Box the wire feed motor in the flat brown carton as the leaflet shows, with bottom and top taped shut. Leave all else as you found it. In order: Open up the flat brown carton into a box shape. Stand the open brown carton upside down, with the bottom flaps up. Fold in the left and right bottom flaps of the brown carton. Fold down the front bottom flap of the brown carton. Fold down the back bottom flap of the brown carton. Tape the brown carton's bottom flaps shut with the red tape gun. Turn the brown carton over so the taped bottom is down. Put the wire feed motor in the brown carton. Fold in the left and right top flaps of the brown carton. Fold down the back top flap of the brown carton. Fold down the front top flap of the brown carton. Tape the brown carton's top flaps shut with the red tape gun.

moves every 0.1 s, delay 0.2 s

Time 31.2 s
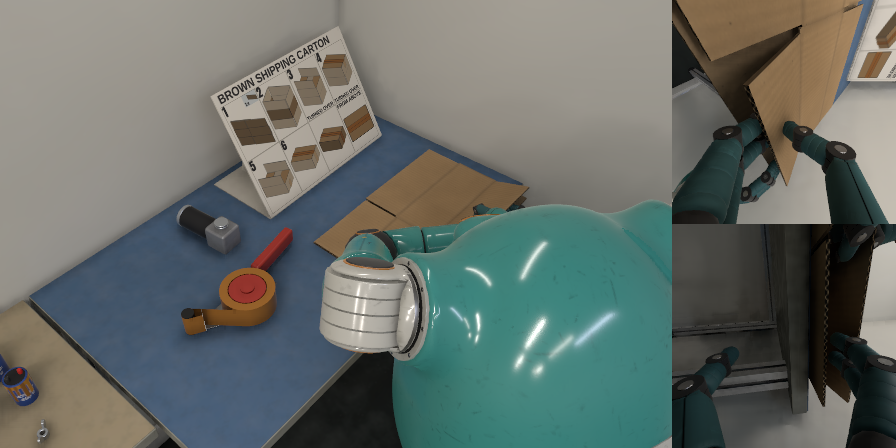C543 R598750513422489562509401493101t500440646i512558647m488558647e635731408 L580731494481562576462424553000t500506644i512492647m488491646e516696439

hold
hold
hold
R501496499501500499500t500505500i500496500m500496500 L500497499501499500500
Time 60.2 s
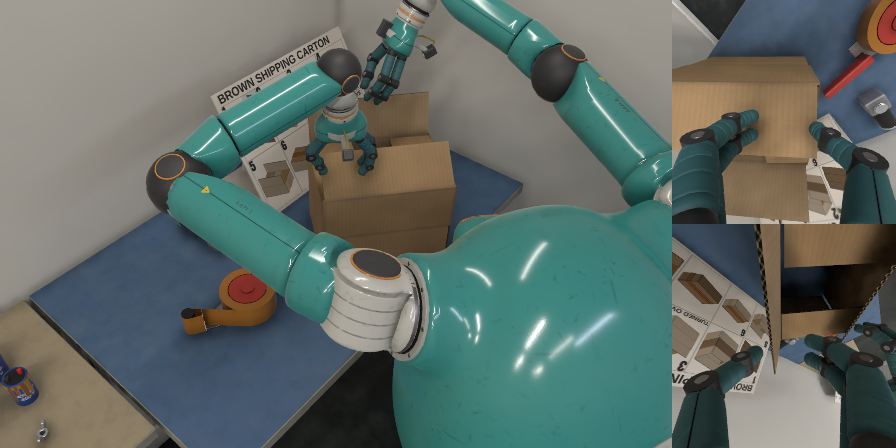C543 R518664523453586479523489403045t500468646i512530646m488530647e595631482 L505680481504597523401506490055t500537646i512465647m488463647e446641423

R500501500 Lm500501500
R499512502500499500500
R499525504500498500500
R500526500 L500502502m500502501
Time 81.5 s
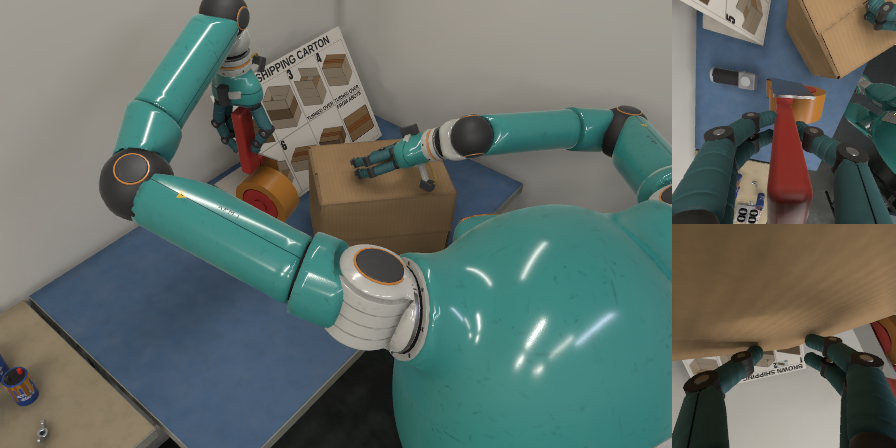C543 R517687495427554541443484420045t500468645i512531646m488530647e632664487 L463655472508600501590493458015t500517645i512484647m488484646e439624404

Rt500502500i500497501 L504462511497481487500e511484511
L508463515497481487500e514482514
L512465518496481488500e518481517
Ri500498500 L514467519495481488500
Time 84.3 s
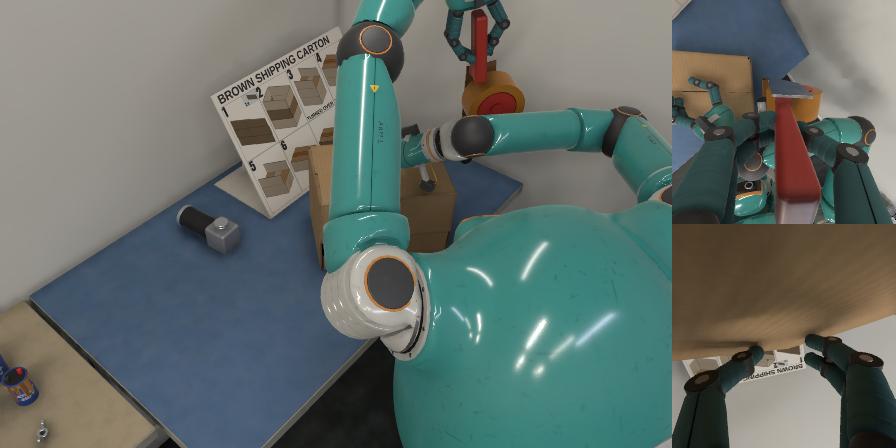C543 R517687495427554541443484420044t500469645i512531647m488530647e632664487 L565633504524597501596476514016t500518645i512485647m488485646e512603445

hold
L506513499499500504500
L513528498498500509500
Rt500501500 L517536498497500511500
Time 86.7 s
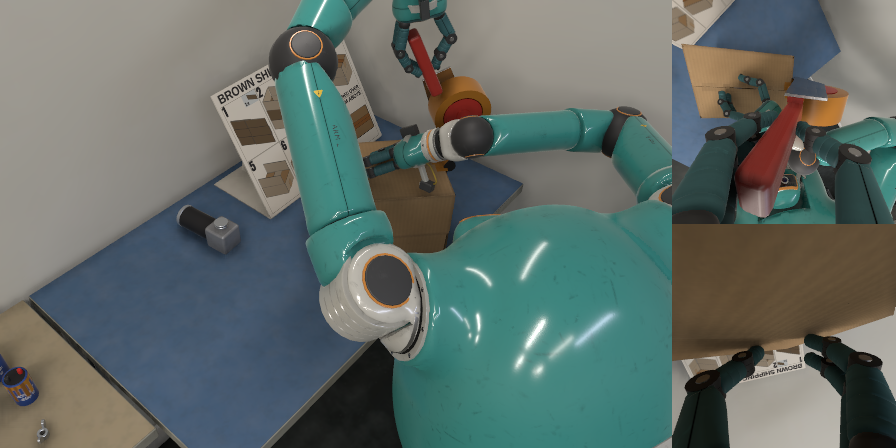C543 R516687494426554541443483420044t500469646i512530647m488530647e632665487 L538637498522597499597478513016t500520645i512486647m488485646e484605440

Rt500497501 L475505497500500494500
Rt500497500 L478506498500500497500
L481505498500500499500
Rt500496500i500501500 L488505499
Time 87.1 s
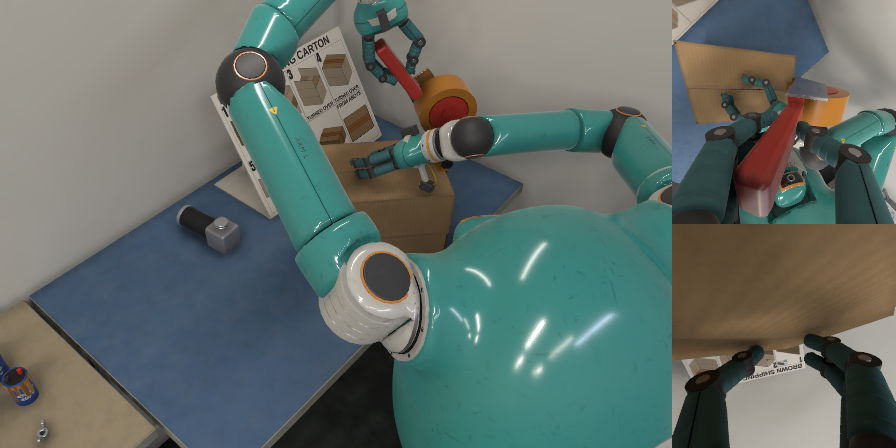C543 R517687494426554541443483420043t500469646i512529647m488530647e632665487 L527639496535594501593465513016t500520645i512486647m488486646e470609435

hold
hold
Ri500501500
R501505502t500502501i500496500m500495500
R501497500498500499500t500511501i500488500m500488500
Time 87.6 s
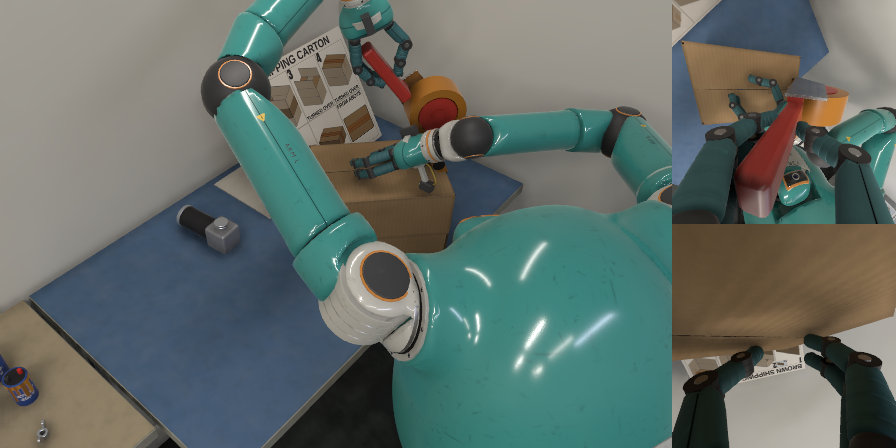C543 R516687494426554541443484420044t500469645i512530647m488530647e632665487 L524640496536593501592464513016t500520645i512486647m488486646e468610434

R502490495496499499500t500511500i500488500m500488500
R504489480493496498500t500513500i500489500m500489500 L500502500500500502500
R507493466490493497500t500507497i500494498m500494498
R508500462489491497500t500503500i500497500m500497500
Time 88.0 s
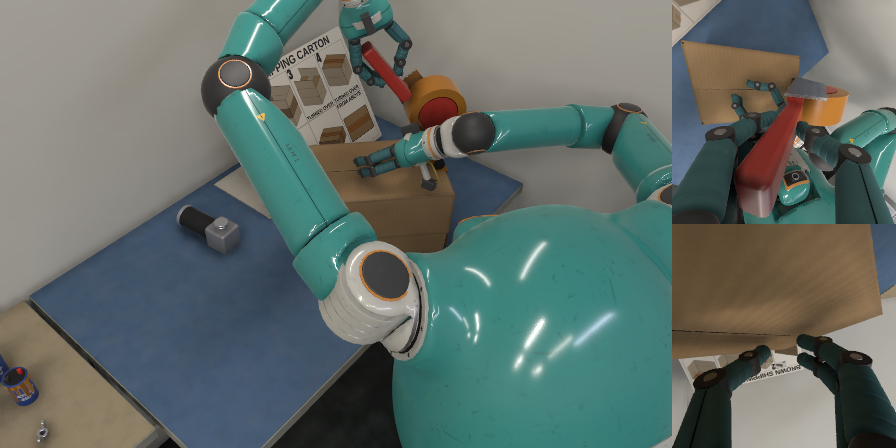C543 R517684490426557536445480419023t500479646i512519647m488519647e633662487 L524640496537593501592464513016t500520645i512486647m488486646e468610434

R507504468490492498500t500506498i500495499m500495499 L498503500
R504510482494496498500t500513496i500490497m500489497 L488506499500500499500
R501513494t500501500i500499500m500498500 L475509497500500497500
R498510499t500496502i500502501m500502501 L468510496500501496500
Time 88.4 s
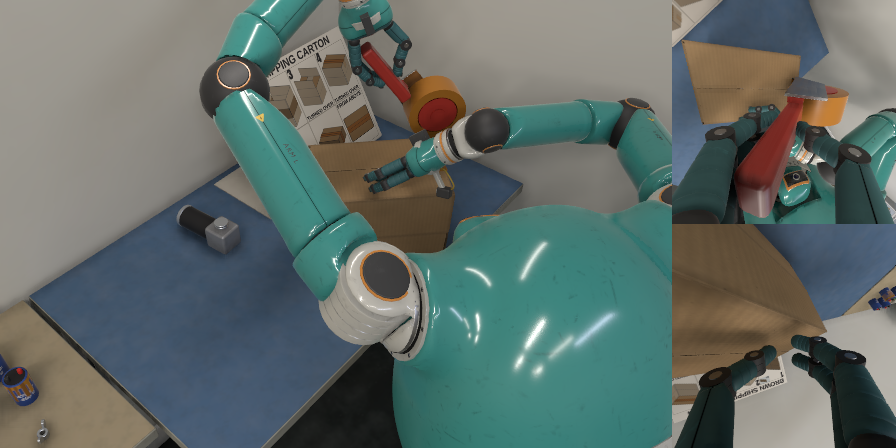C543 R521686477426563521452471417009t500487644i512513646m488513646e635661487 L523640496538592502592462513016t500520645i512486647m488486646e466611433

Rt500493503i500506503m500506502 L468510495500501495500
Ri500507503 L469511496500500495500
Rt500497501i500509504 L468510496501500496500e482508485
Rt500496501i500510504 L464508495501500498500
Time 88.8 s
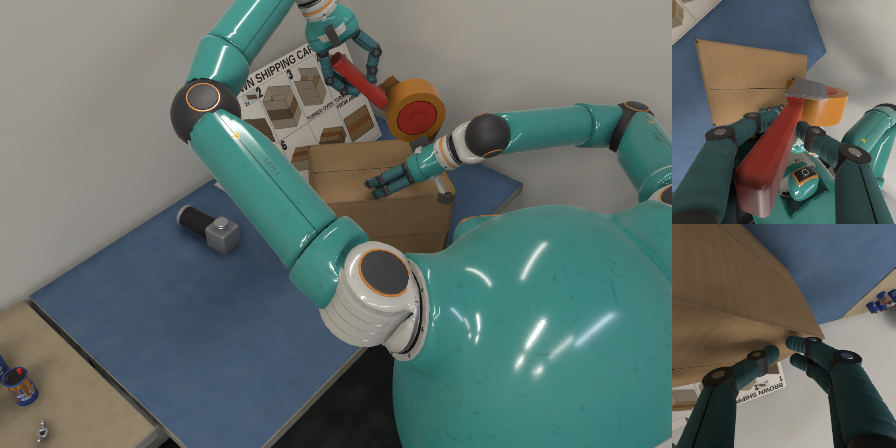C543 R521687476425563521452471417009t500486644i512510644m488515646e635662487 L510644494547588502587453513016t500520645i512486647m488486646e455617426

Rt500495502i500510504 L461507493500499499500
Rt500495502i500508503 L460508493500499499500
Rt500494502i500506502 L460507493500499499500
Ri500501501 L459506493500499499500
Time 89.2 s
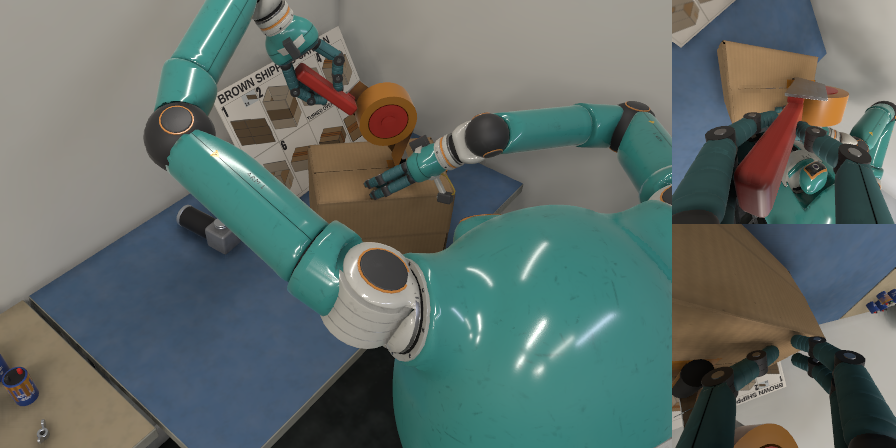C543 R521687476426563521452471417014t500486644i512518648m488515647e635662487 L494646491553585504584447513016t500520645i512486647m488486646e448621419

Rt500493503i500497499 L459506494500499499500
Ri500495498 L462505494500499500500
Rt500493503 L466504495500499501500
Rt500492503 L468503495500499502500e496498493
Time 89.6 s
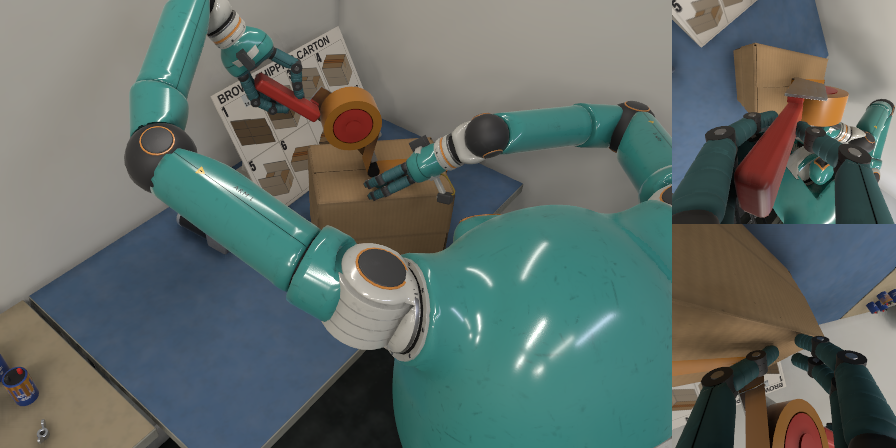C543 R520687476426563521452472417014t500485644i512518648m488515647e635662487 L477648488557582505581442514016t500520645i512486647m488486646e443624414

Rt500492503 L468503495500499502500e497497494
L468503495
Rt500491503 L468502495500499502500
L469503496
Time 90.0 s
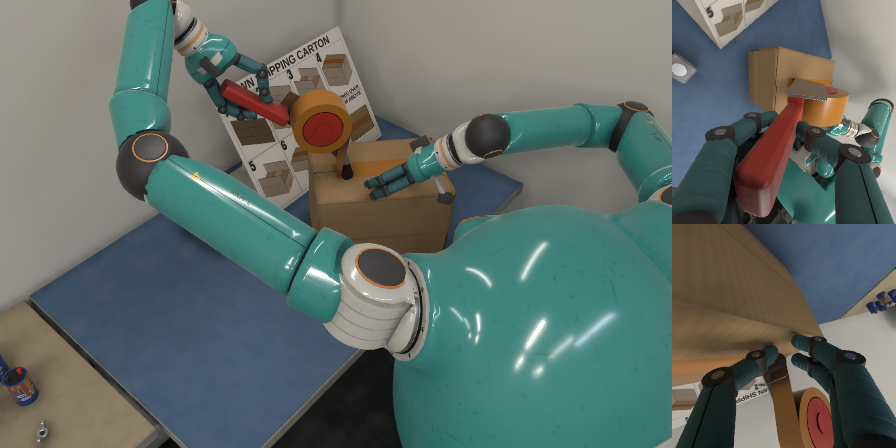C543 R520687476425563521452472417014t500485645i512516646m488515647e634662487 L464649485559581506580441515016t500520645i512486647m488486646e442624411

L471503496500499500500
Rt500491503 L480502498501500493500
L490500500503500484500
L493496500505500479500
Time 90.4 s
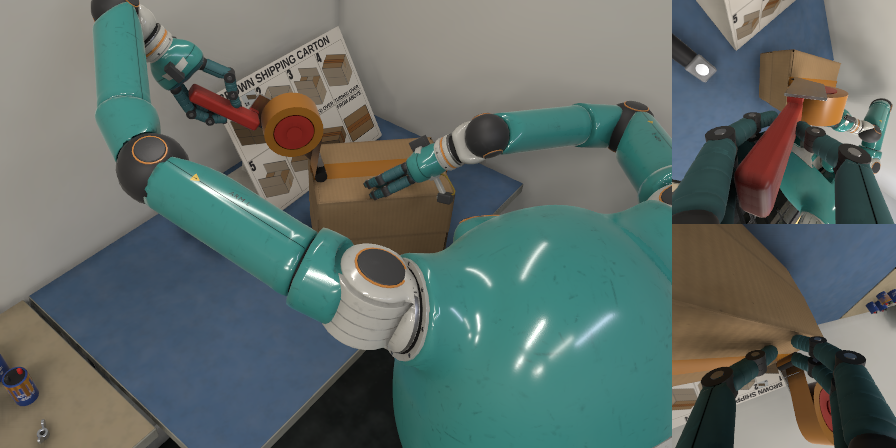C543 R520687476425563521452472417014t500484645i512516646m488515647e634662487 L452650483564577508575436515016t500519645i512485647m488485646e442626412

Rt500491503 L491494500505500479500
L493496500503501487500
hold
hold
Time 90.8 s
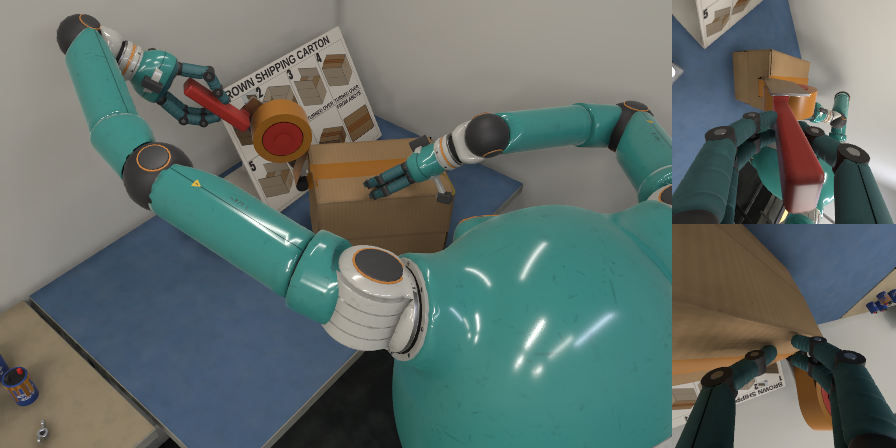C543 R520686476425563521452472417015t500484645i512516646m488515647e634662487 L449648483581557511556418511016t500519646i512486646m488486645e442632416

hold
L500500500500500498500
hold
L501503501501500497500
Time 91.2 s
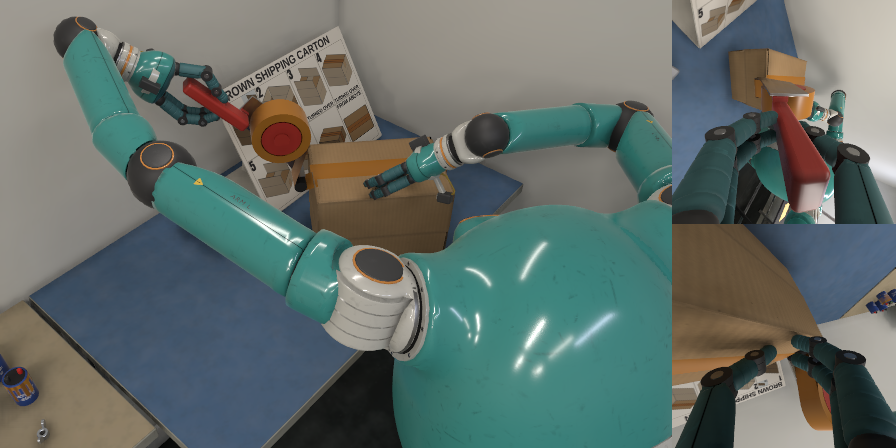C543 R520686476425563521453472417015t500483646i512516646m488515647e634662487 L450648483581557511556418511016t500519646i512486646m488486645e443632416

L505509503501500496500
L508511504501500493500
L508508503502500490500
L505504501502500491500i500518493m500516494
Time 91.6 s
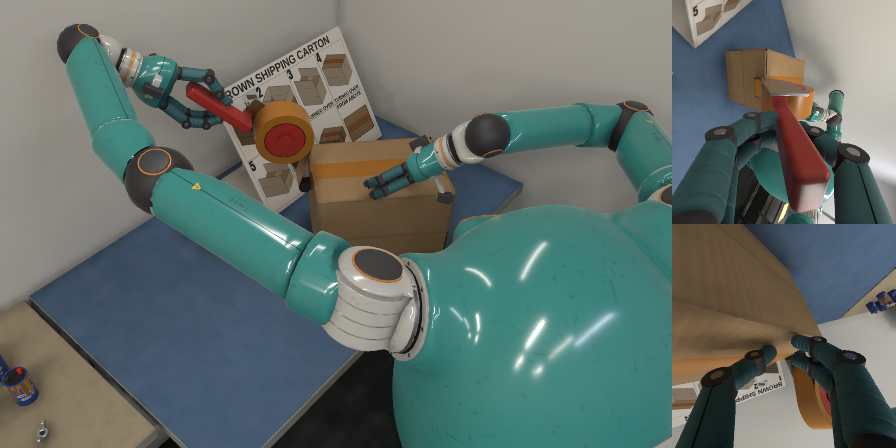C543 R520686476425563521453472417015t500483646i512516646m488515647e634662487 L452651484584553512552415510016t500519646i512486646m488486645e441635415

hold
hold
L502499501500500497500i500521492m500519493
hold
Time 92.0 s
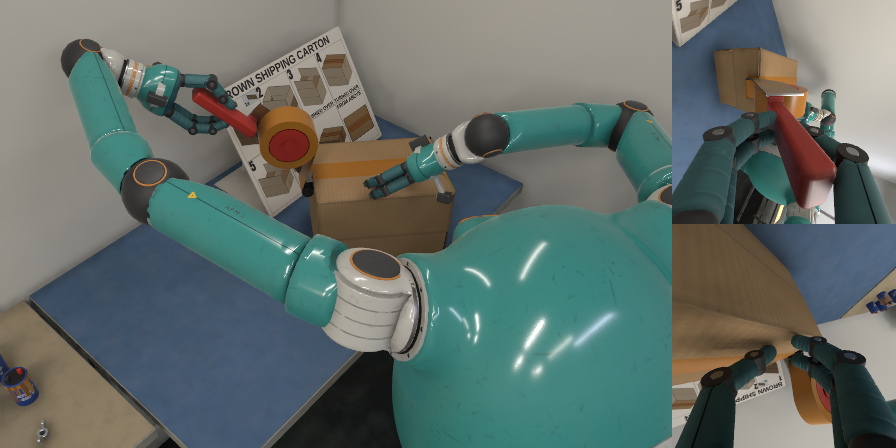C543 R520686476425563521452472417015t500483646i512516646m488515647e634662487 L453652484587548513548413509017t500518646i512484646m488484645e440637414

hold
L501504501501500494500
L501509501501500491500
Rt500493502 L502513502
L503515502
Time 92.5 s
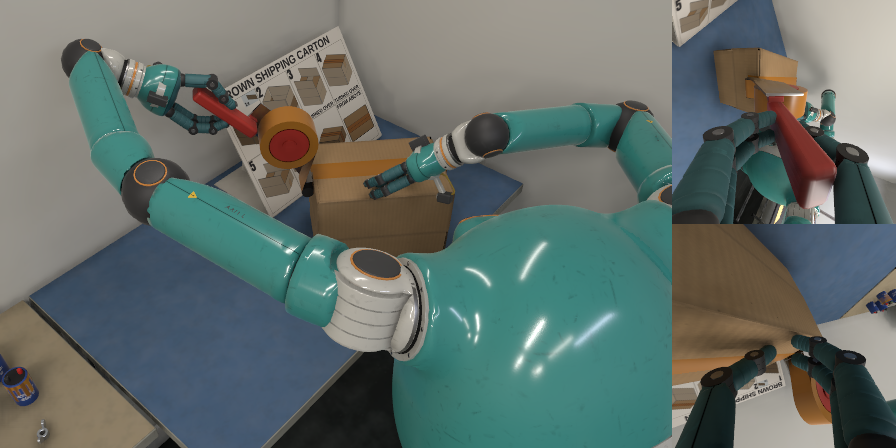C543 R520686476425563521452472417015t500483646i512516646m488515647e634662487 L452653484587547513546412509017t500518646i512484646m488484645e440639414

L504516502
Rt500493502 L504514502501500497500
Rt500493502 L510503502500500503500
L517491504498500511500
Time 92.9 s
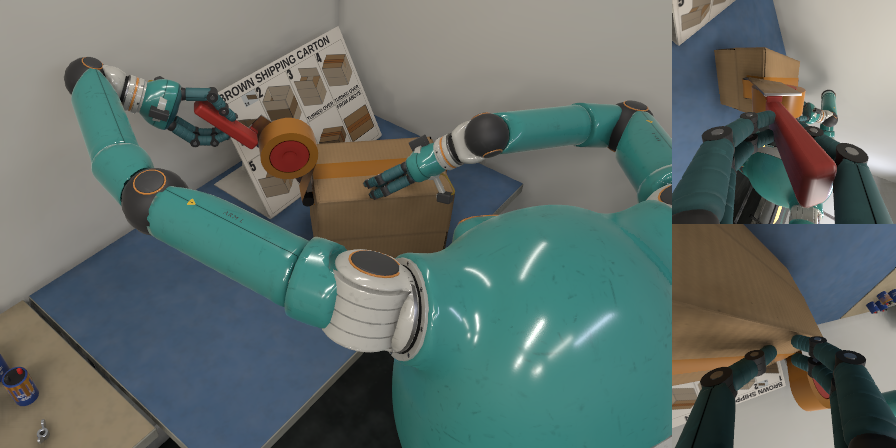C543 R520686476425563521452472417015t500483645i512516646m488515647e634662487 L453660484588546513545411509017t500517645i512483647m488483645e439642413

L520485504497500515500
Rt500494502 L519486504496500517500
L517486504496499518500
L518484505497499518500
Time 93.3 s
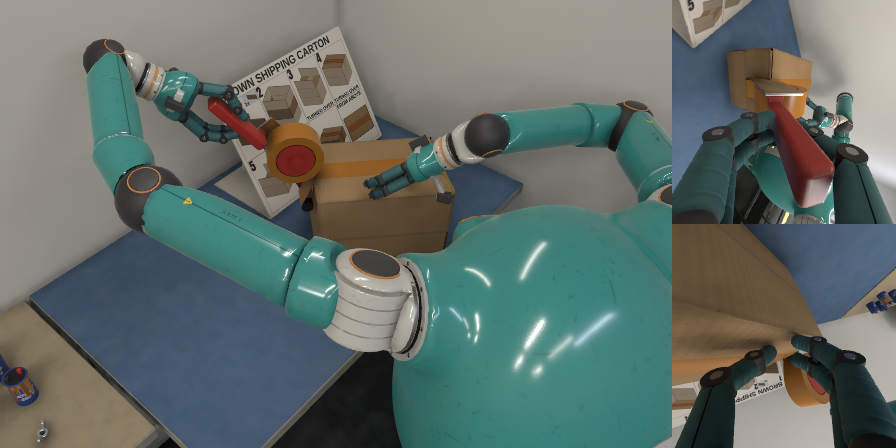C543 R520686476425563521453472417015t500483645i512516646m488515647e634662487 L459657485577563511562422512017t500518645i512484647m488484645e439634410

L517481505497500518500e511474507
L517480505496500518500
L517479504496500518500
L516482504496500517500
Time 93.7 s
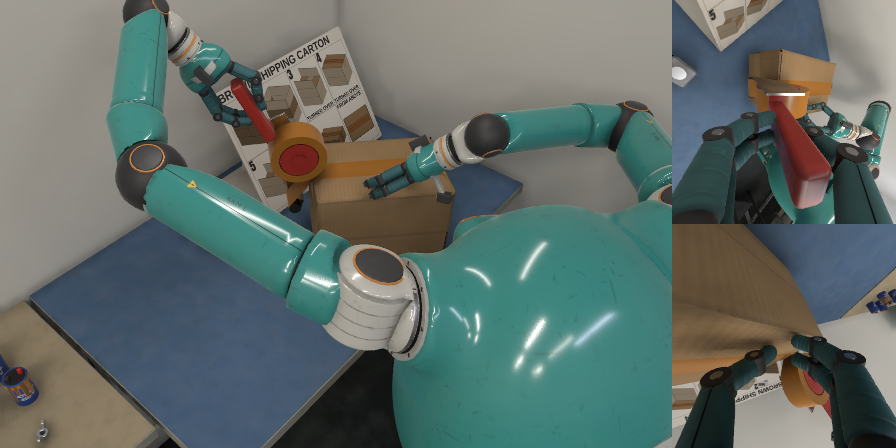C543 R520686476425563521452472417015t500483645i512516646m488515647e634662487 L466650487555583507582444516017t500518645i512484647m488484646e443624413

L509487503498500511500
hold
L499499500
Rt500494503
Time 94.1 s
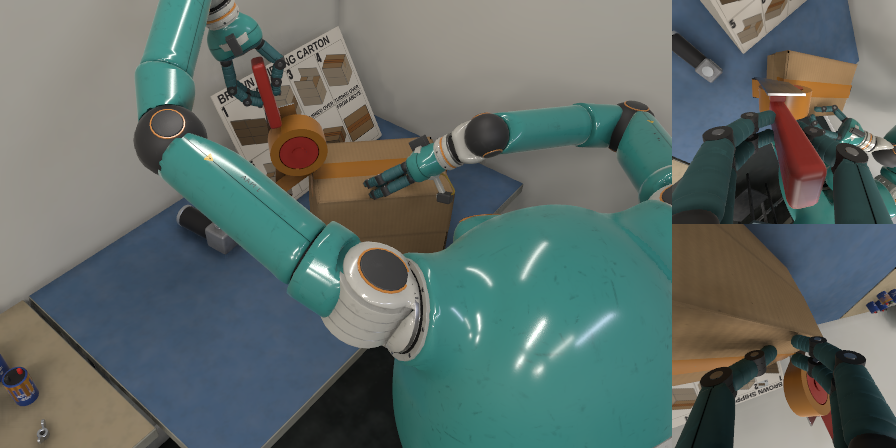C543 R520687476425563521453472417015t500484645i512516646m488515647e634662487 L471644489536593503591464518016t500517645i512483647m488483646e448618417

L498501497500501500500
L491510482498507503500
L482519465496513506500
L477523456495517507500i500523490m500521491
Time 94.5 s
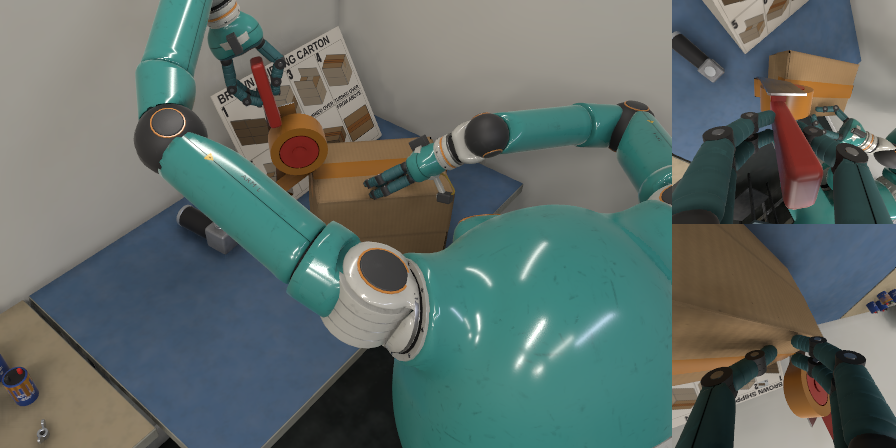C543 R520686476425563521452472417014t500484645i512516646m488515647e635662487 L471645487536593502592465516016t500517645i512483647m488483646e446619415

L477523455494518507500
L478523456493518506500
L478524457493517506500
L478524456492517505500e489503471
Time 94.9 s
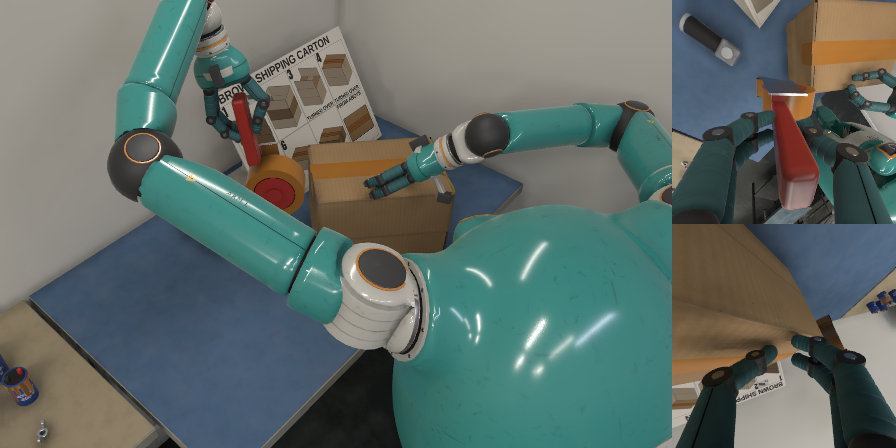C543 R520686476425563521452472417014t500484646i512516646m488515647e635662487 L461655468524596487597475495016t500516645i512483647m488483646e439622403

Rt500493502 L478523456492517504500e491502471
L478523457491517504500e492504472
L478522458491517504500e494503474
Rt500494501 L482522466492514503500
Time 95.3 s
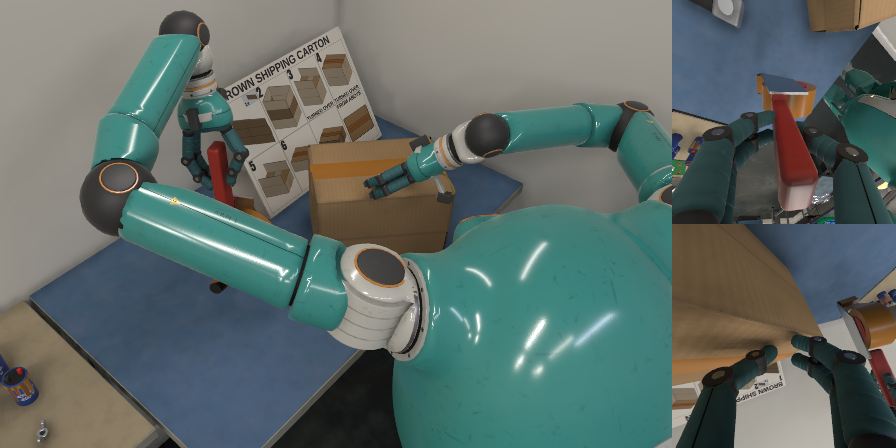C543 R520686476425563521452472417014t500484646i512516646m488515647e634662487 L451666448511596473594481472016t500516645i512483647m488483646e434624390

L487518477494510501500
L493520489496505500500
L499521498
L505518509
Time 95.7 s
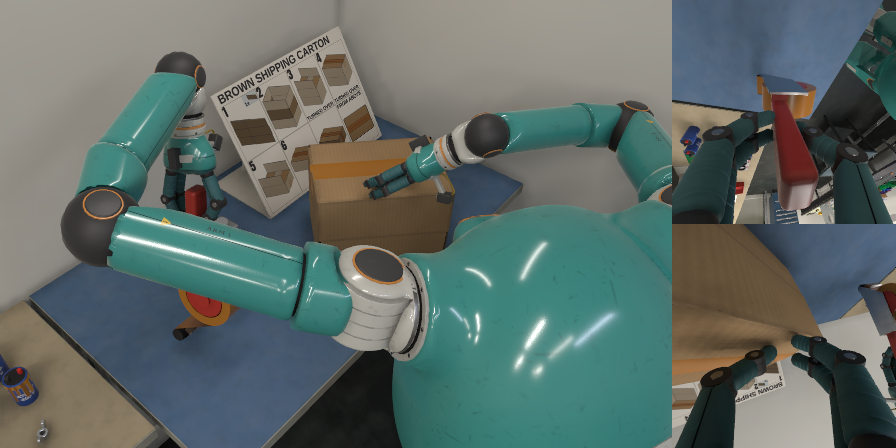C543 R520687476425563521452472417015t500484645i512516646m488515647e634662487 L444675435502592462588481457016t500516645i512483647m488483647e433625383

L510514519500498501500
L514511526501497501500
Rt500494503 L516511529501497501500
L517513530502497501500
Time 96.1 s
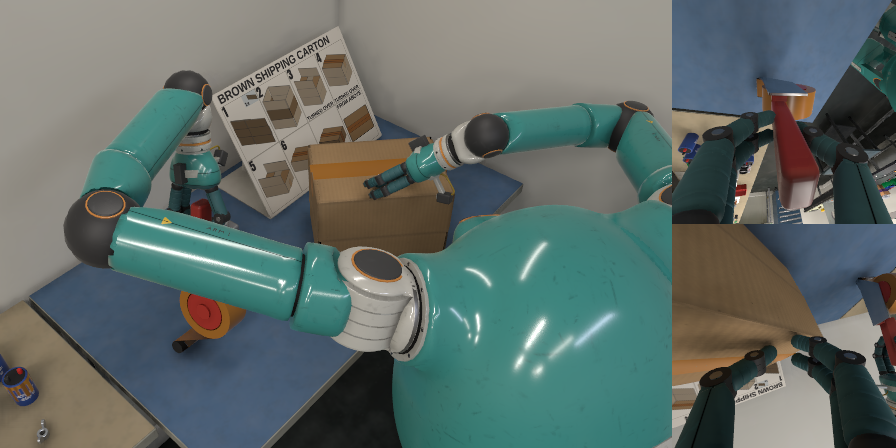C543 R520687476425563521452472417015t500484645i512516646m488515647e634662487 L447683440501592462589482458016t500517645i512483647m488483646e433628389

L517517529502497501500
L515520528502497501500
L515521527503497501500
L514523525503498501500i500524490m500519494
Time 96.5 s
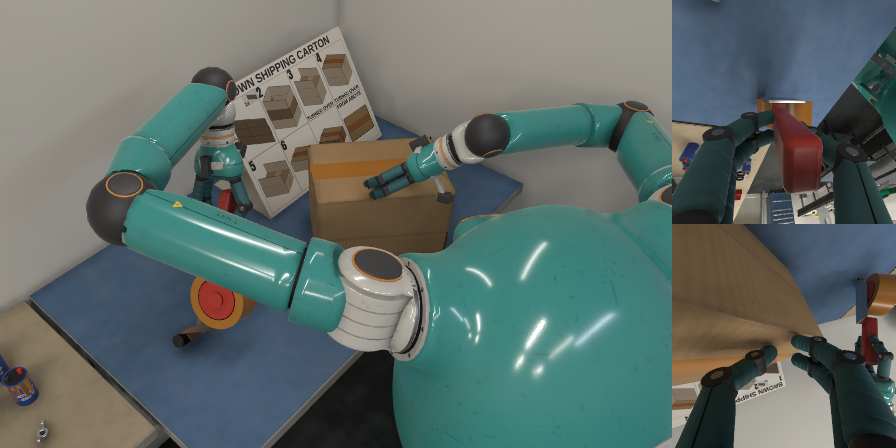C543 R520687476425563521452472417014t500484645i512516646m488515647e634662487 L455689452500593463591485462016t500517645i512483647m488484645e436632402

L512526523503498500500
L512527522503498500500
L511528521503498501500e509510519
L510530519503498502500
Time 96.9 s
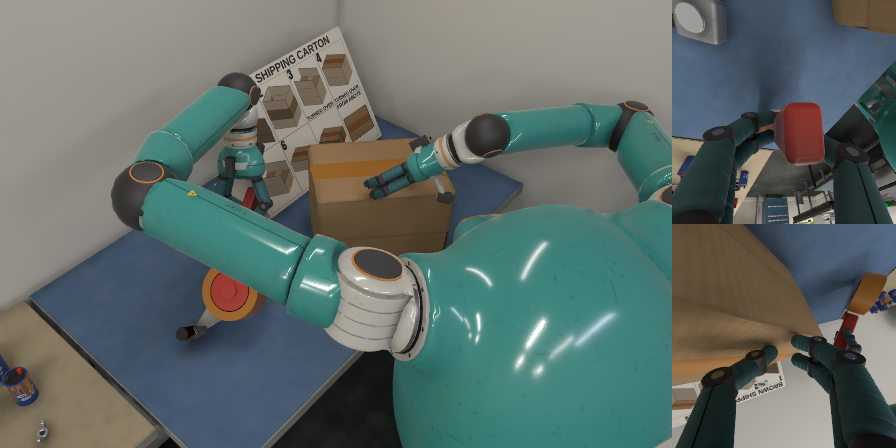C543 R520687476425563521452472417014t500484645i512516646m488515647e634662487 L461698463499594467593488464016t500517645i512483647m488484645e440638412

Rt500493502 L508531517503498501500
L508533516503498501500
L507533514503498501500
L506531511503499501500
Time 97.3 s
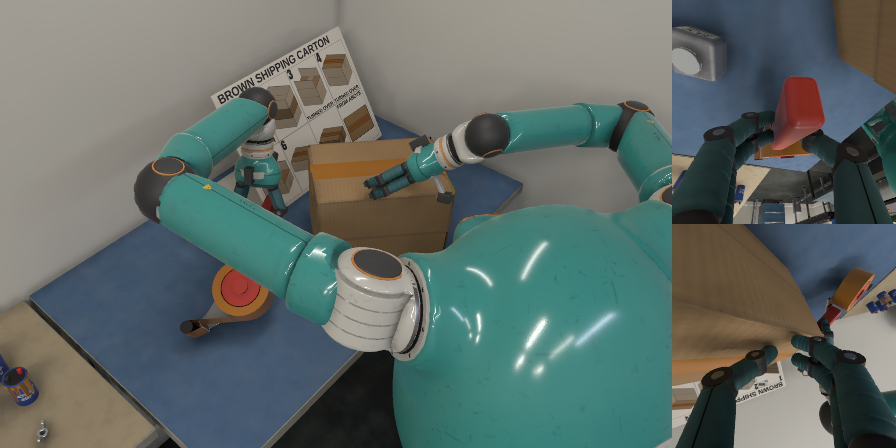C543 R520687476425563521452472417014t500484645i512516646m488515647e634662487 L466711471496595469594493467016t500517645i512484647m488484645e444643420

L504528508503499501500
L503527507503499501500
L503526506503499501500
L503525505503499501500
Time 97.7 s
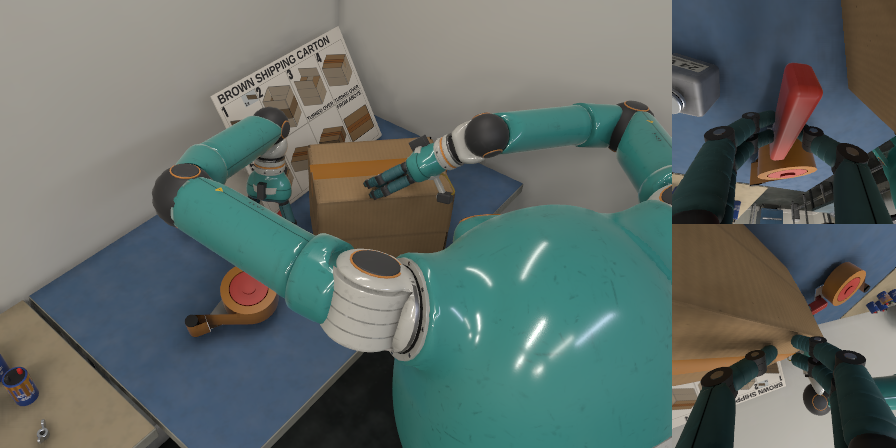C543 R520687476425563521452472417014t500484645i512516646m488515647e634662487 L468724476493596472595497468016t500517645i512484647m488483645e447650425

Rt500493503 L502521504
L501513503502500500500
Li500521490m500523491
Rt500493502
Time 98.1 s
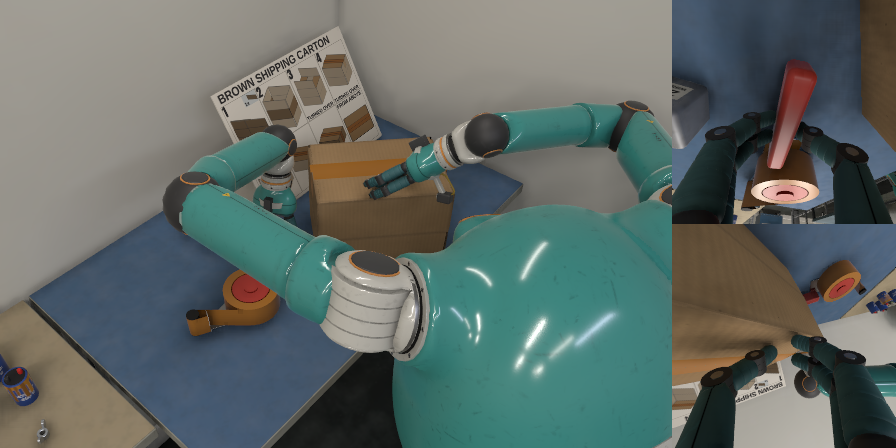C543 R520686476425563521452472417015t500484645i512516646m488515647e634662487 L469733478491596474595500468016t500516645i512485647m488482646e449654426

hold
R500505502t500489501i500504500m500504500 Lt500480491i500517493m500517494
R500494501t500479501i500512500m500512500 Lt500493497i500506498m500506498
R501482502t500467499i500520500m500520500 L500502500t500501500i500499500m500499500
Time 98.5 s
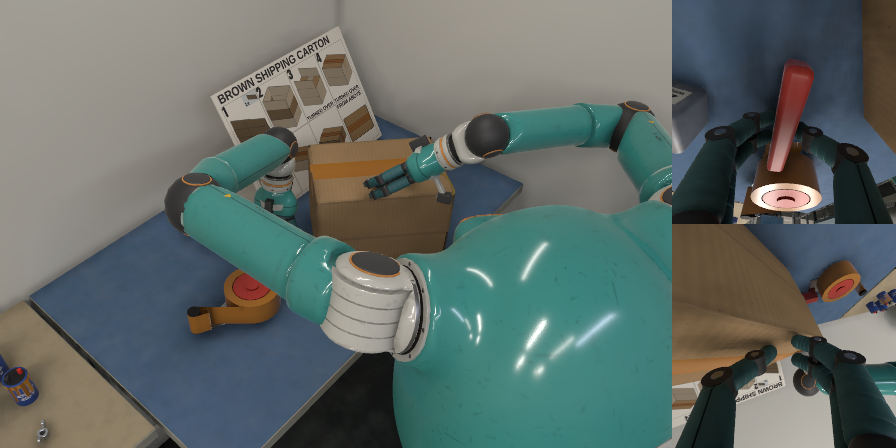C543 R520686476425563521452472417015t500484645i512516646m488515647e634662487 L469733478491596475595501468016t500516644i512485647m488482646e449654426

R503473504t500464497i500524500m500524500 L500498500t500502500i500498500m500498500
R507473504498501501500t500486499 L500491500t500503500i500497500m500497500e498492498
R515481508491506504500t500499500 L500480500t500504500i500496500m500497500e497486498
R522490511483511506500t500507501 L500470500t500513500i500486499m500489500e497483497
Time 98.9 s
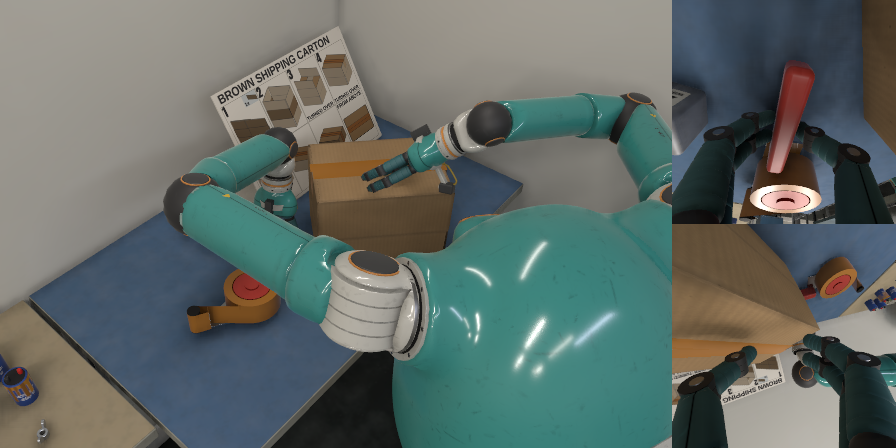C543 R521679477426564521452471417068t500450645i512536647m488536647e636655488 L470733478491597475595500468021t500519645i512482648m488479647e448653426

R525497513477515508500t500506501 L500466499t500521500i500479499m500482500e497483496
R526499514475517509500 L500465499t500521501i500478499m500481500e497483496
R526502514473517508500 L500472499m500486500e498486498
R526502513473517508500 L500480500499500498500
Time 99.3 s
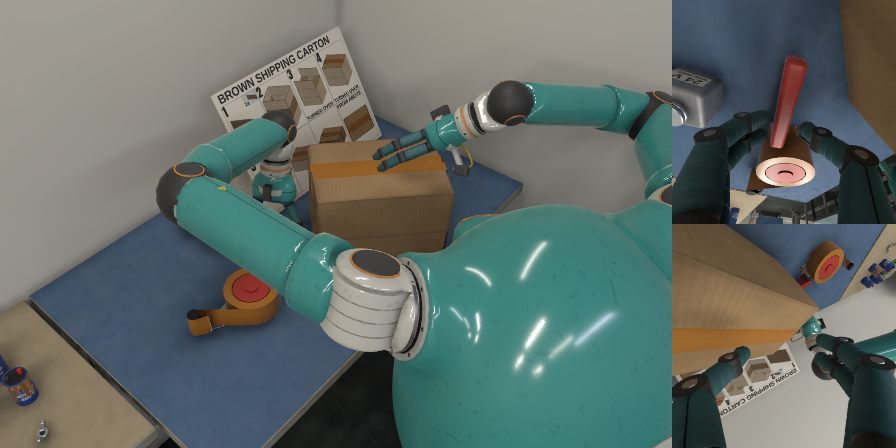C543 R531674482423562517443446438070t500455646i512543646m488542647e649658484 L469720478491597476595501468048t500534645i512468647m488468647e447645424

R526501514473517508500 L500482500501504493500
R525501513473516507500 L499483500503508487500i500499500
R525501513473516507500 L499483500505513481500
R526502513473516507500 L500484502508516476500
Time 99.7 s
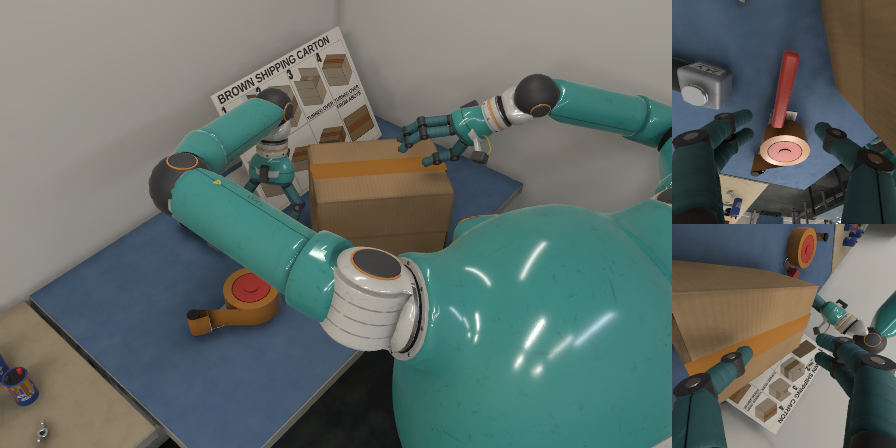C543 R542674488420559513440422481069t500456646i512543646m488542647e662663478 L470710478497597478593494464069t500544646i512457647m488457647e444642421

R526502514472515506500 L502486505511517474500
R525501514472515506500e523499484 L504488507512517475500
R525501514472515505500 L506490509514517476500
R526503513472514505500 L507492511516516476500
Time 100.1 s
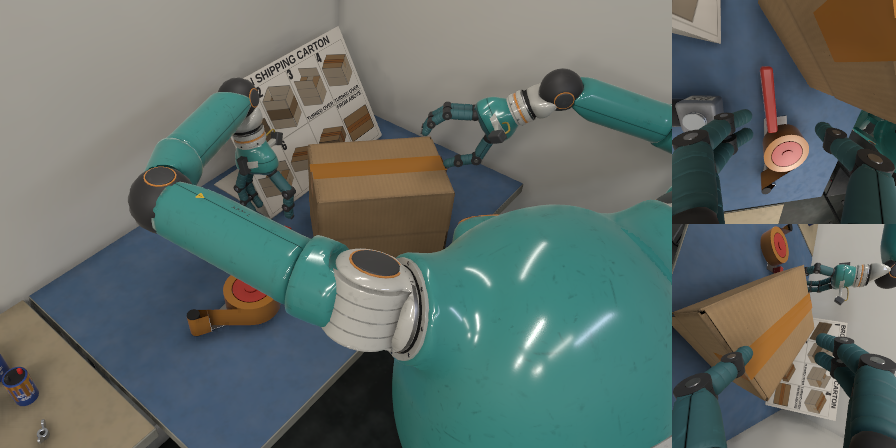C543 R553674493417555508449419528069t500456646i512543646m488542647e673664471 L471703480528595488576471442069t500544646i512457647m488457647e439644413

R524508513471514505500 L508495511518515477500
R521513512471514504500 L509496511519515478500
R515520508471513503500 L510497512521514478500
R508526505471513503500 L510500512523512479500e500523496
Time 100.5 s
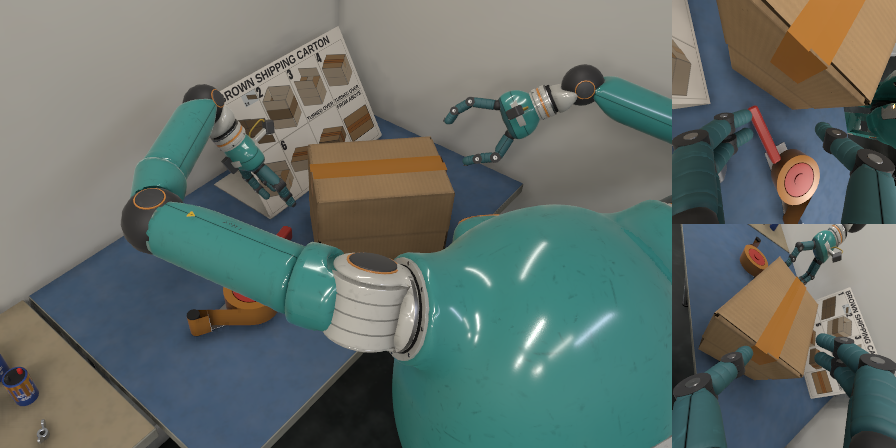C543 R564677499414551503465437570069t500456646i512543646m488542647e680665465 L475699485558582500548467419069t500544646i512457647m488457647e438651410

R502529502471513503500 L509506510524510480500e501526494
R499530500471513503500 L508512507524509481500
R498531500473512502500 L506517504519506485500
R498530500476510501500 L505518502513503491500
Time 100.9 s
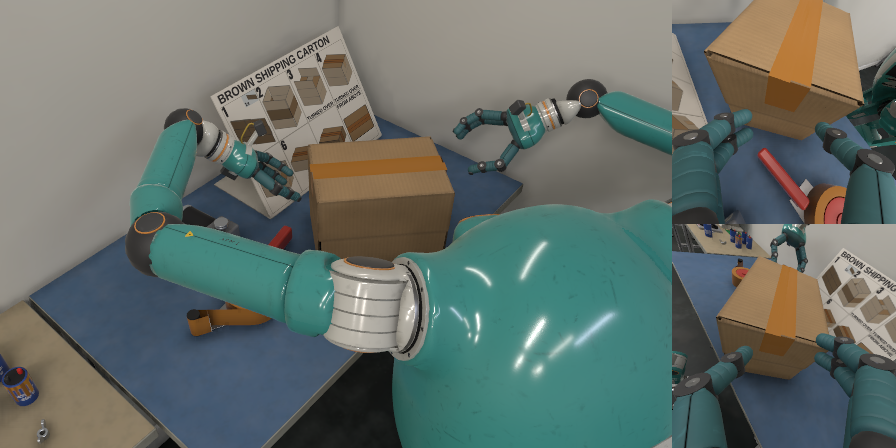C543 R567687501412547498483473595069t500456646i512543646m488542647e681671462 L479699490581558512524487404069t500544646i512457647m488457647e438663408

R498529500486506501500 L504515501507502496500
R498529499 L503512500
R498524499 L502506500
R498517499
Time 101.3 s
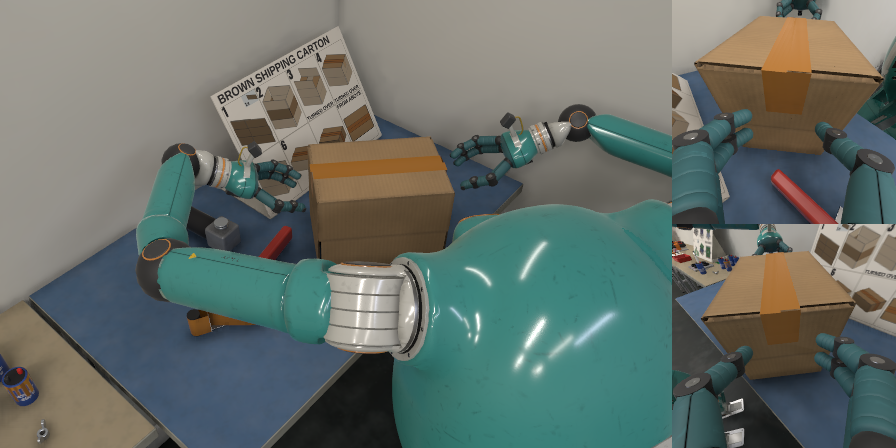C543 R566700501411545495495501600069t500456646i512543646m488542647e680678460 L482706491588545517519501402069t500544646i512457647m488457647e440671407

R499510500
hold
hold
hold
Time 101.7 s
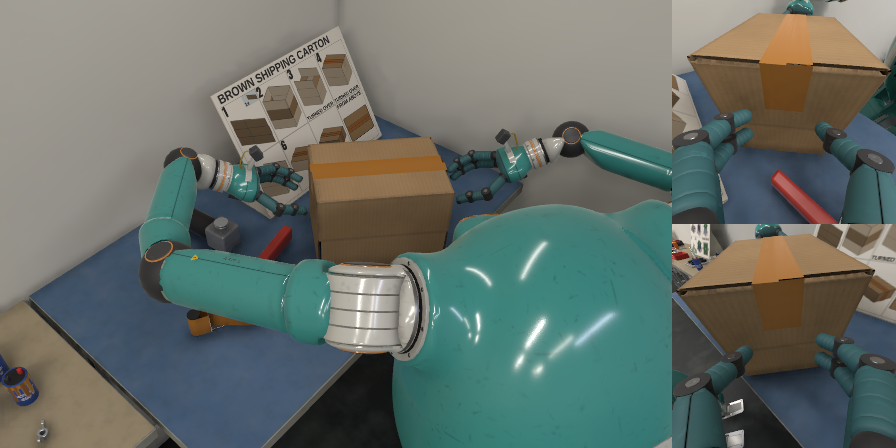C543 R565707501411545496495501600069t500456646i512543646m488542647e679681459 L482707491588545517519500402069t500544646i512457647m488457647e440671407

hold
hold
R500499499e501496502
hold
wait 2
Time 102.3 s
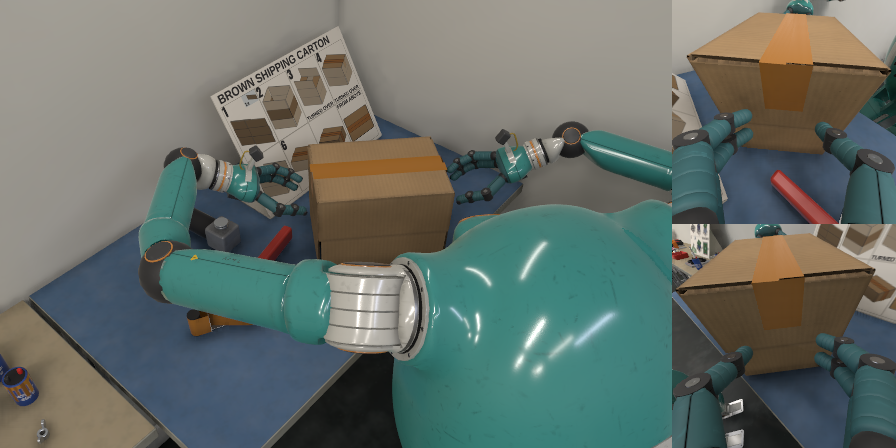C543 R565706500411545496495501600069t500456646i512543646m488542647e679679460 L482707491588545517519500402069t500544646i512457647m488457647e440671407

hold
R491501500 L505500503
R482502500500501499500 L510500505
R482502500 L511500505
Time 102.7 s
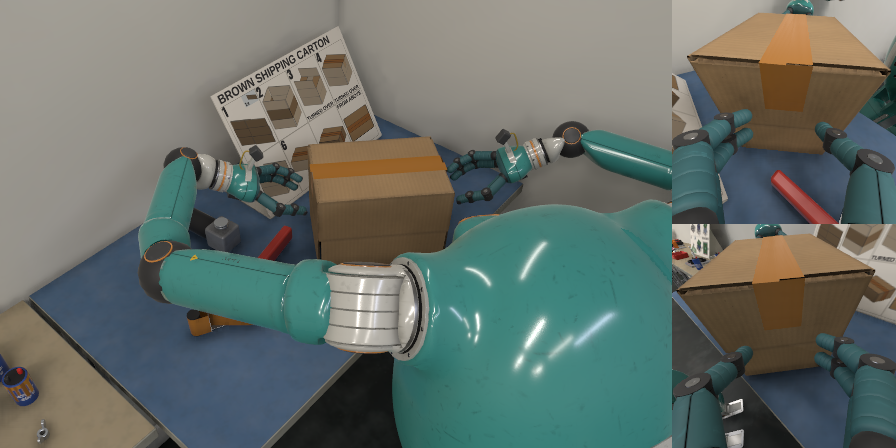C543 R564706500411545496495500600069t500456646i512543646m488542647e678680461 L483707491588545517519500402069t500544646i512457647m488457647e440671408

R487500499 L509500503
R493500499 L507500501
hold
L507500501500500499500t500501500
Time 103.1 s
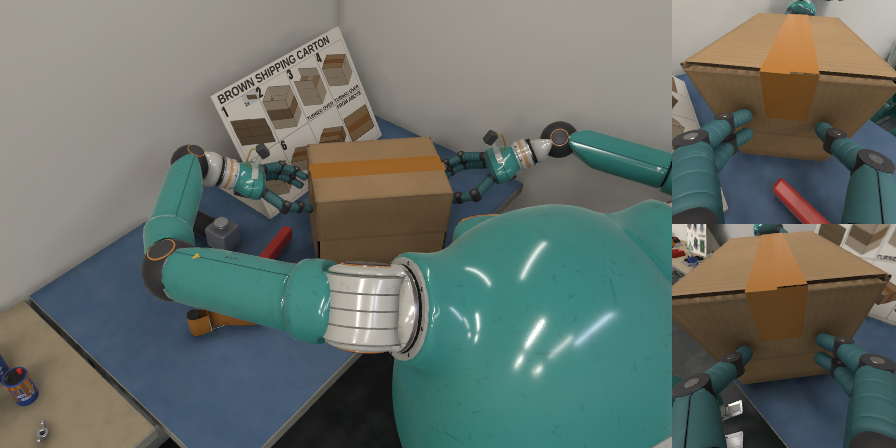C543 R559707500411546495495500600069t500456645i512543646m488542647e675680463 L485707492587546517519500402069t500543645i512457647m488457647e441671409

Rt500499500
R494498499502501501500 L507498500501500499500t500502500
R493487501511500502500 L505488498510499500500
R490476502520499504500 L503476496520497502500
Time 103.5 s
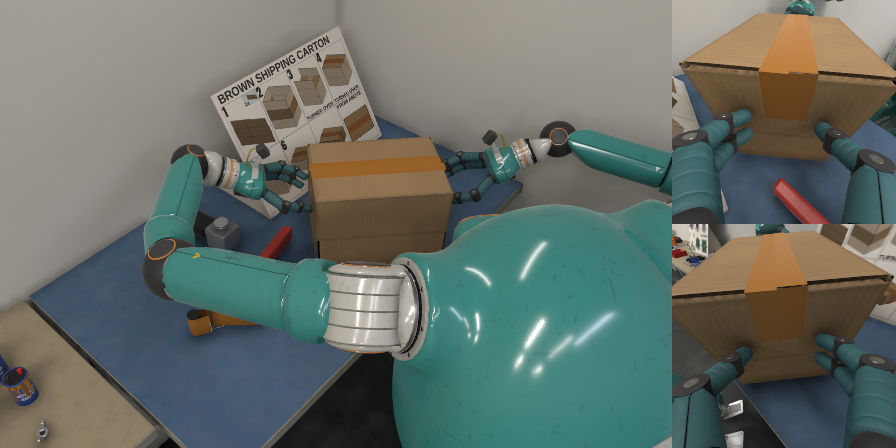C543 R559707500411546495494500600070t500456645i512543646m488542647e675680463 L485707492587546517518501402069t500543645i512456646m488457647e441671409

R489470502525498504500 L502471494525497503500t500502501e485492466
R489472502526498504500 L502474494525497503500t500502501i500501500
R488479502526498505500 L502481494526496504500
R488488502525497506500t500501501i500501501 L503489493526496504500
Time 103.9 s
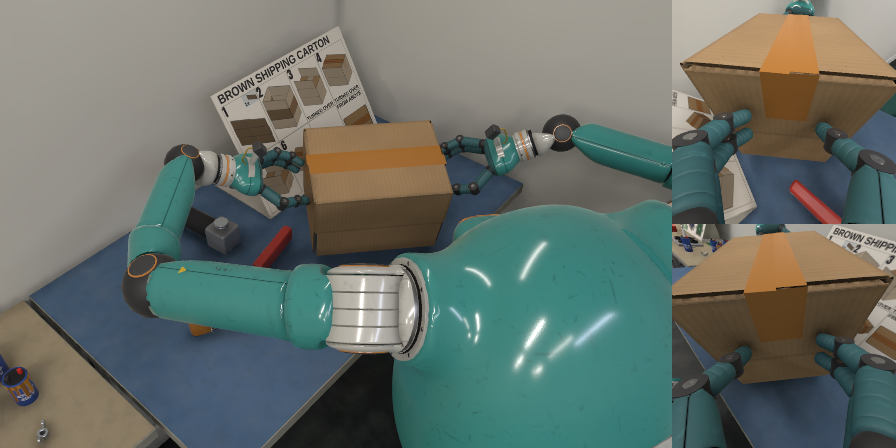C543 R557696502409542506491467594070t500455645i512543646m488542647e676677463 L483696491584541535521533408069t500544645i512457646m488457647e435668396

R488490502525497507500 L503492493526496504500
R487491502525497507500e496510498 L503492493526497504500i500500501
R487491501525497506500t500501501 L503493493526497504500
R487492501525496506500 L504494493526497504500
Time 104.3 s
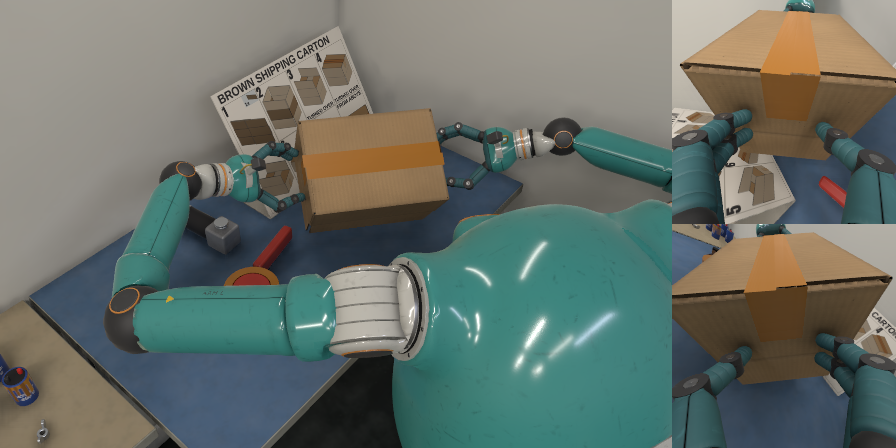C543 R554692504406530515491434574070t500455645i512543647m488542647e676680462 L480691488579531554522566429070t500544645i512457646m488457647e433672382

R487497500525494508500e486535491 L505498493525499504500e508527482
R488501500523491509500e478549485 L505501494524503505500e511530490
R488503500523490509500 L506504495524505505500e515533496
R488502499524490509500 L506503496524505506500e517533499
